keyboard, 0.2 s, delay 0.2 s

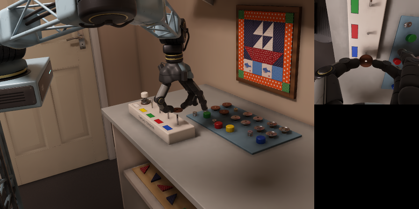R 37 435 1111, 0 100 0, 88 0 47, 31, tips 0 -30 158, 30 95 176, 0 24 160, -30 95 176. Base. Camera 541, -3 35 94, 100 8 0

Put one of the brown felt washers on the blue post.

> a1 f3 x15
